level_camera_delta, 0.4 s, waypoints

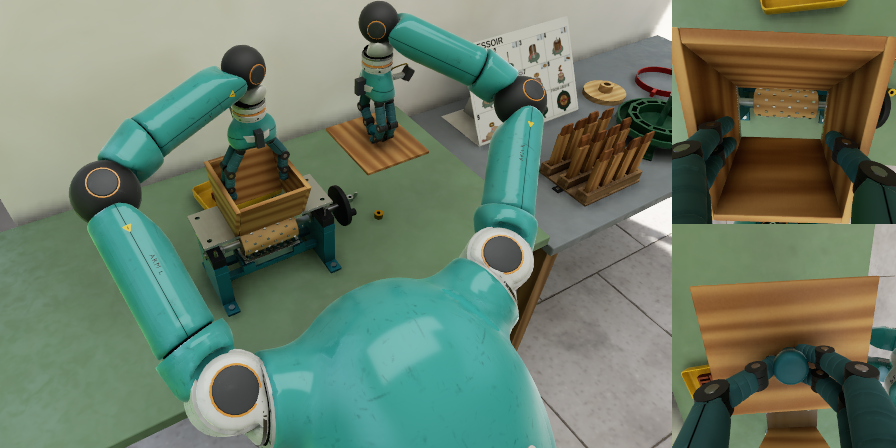R 76 646 937, 1 100 0, 49 -1 -87, 12, tips 0 -12 144, 12 19 146, -12 15 145. L -154 660 799, 0 100 -1, 88 1 47, 93, tips 0 52 150, 12 -59 150, -12 -58 150. Base. Camera 921, -1 70 71, 100 1 0

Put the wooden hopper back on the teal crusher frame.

R500498499500500500488t500518491i500480492m500485493 L504500505501500500533t500522494i500483495m500483495
